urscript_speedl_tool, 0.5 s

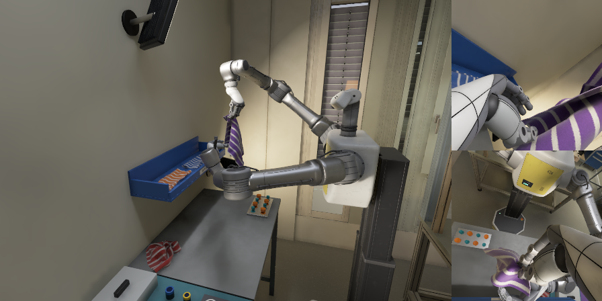R 32 189 1319, -33 89 31, 65 45 -61, 0, tips 17 43 135, 27 54 136, 6 54 136, -11 51 131. L -10 346 1337, 71 5 71, 71 1 -71, 30, tips 15 -28 134, 25 -74 135, 7 -74 135, -11 -74 131. Base. Camera 831, 0 28 96, 100 1 0

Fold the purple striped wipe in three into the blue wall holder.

speedl(in_tool([0.000, 0.000, 0.000, 0.00, 0.00, 0.00]), a=5) # right
rq_move(254) # right
set_thumb([0.000, 0.000, 0.000]) # right
set_index([0.000, 0.000, 0.000]) # right
set_middle([0.000, 0.000, 0.000]) # right
set_ring([0.000, 0.000, 0.000]) # right
speedl(in_tool([0.000, 0.000, 0.000, 0.00, 0.00, 0.00]), a=5) # left
rq_move(182) # left
set_thumb([0.000, 0.000, 0.000]) # left
set_index([0.000, 0.000, 0.000]) # left
set_middle([0.000, 0.000, 0.000]) # left
set_ring([0.000, 0.000, 0.000]) # left
set_base([0.000, 0.000, 0.000])
